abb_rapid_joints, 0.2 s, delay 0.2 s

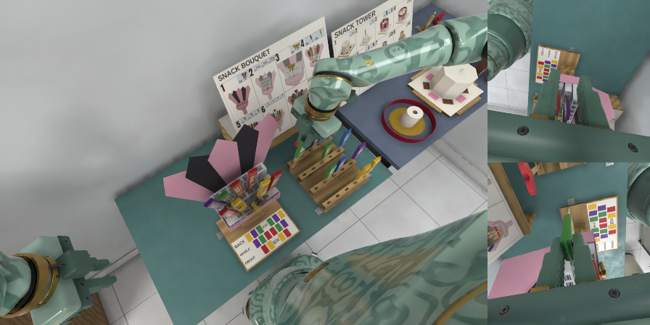R joints 84 50 -101 113 -123 84 130, 397 -198 308, 1 12 -99, -100 1 0, 12. L joints 101 76 -97 122 131 -100 -14, 358 312 437, 1 -18 -98, 100 -1 1, 22. Torso joints 497. Base. Camera 190 105 905, 38 -21 -90, -58 -82 -5
T_ROB_R: MoveAbsJ [83.8,50.1,-100.5,113.0,-122.8,83.8,130.1], vmax, fine, tool0;
T_ROB_R: g_MoveTo 11.7;
T_ROB_L: MoveAbsJ [100.9,75.8,-96.6,122.0,130.6,-99.6,-14.4], vmax, fine, tool0;
T_ROB_L: g_MoveTo 21.6;
Set_torso [497.1];
Set_base [0.0,0.0,0.0];

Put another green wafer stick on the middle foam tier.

T_ROB_R: MoveAbsJ [89.5,41.7,-95.9,113.5,-117.4,88.1,135.6], vmax, fine, tool0;
T_ROB_R: g_MoveTo 10.5;
T_ROB_L: MoveAbsJ [101.0,75.9,-96.5,122.0,130.7,-99.7,-14.4], vmax, fine, tool0;
Set_base [0.0,0.1,0.0];
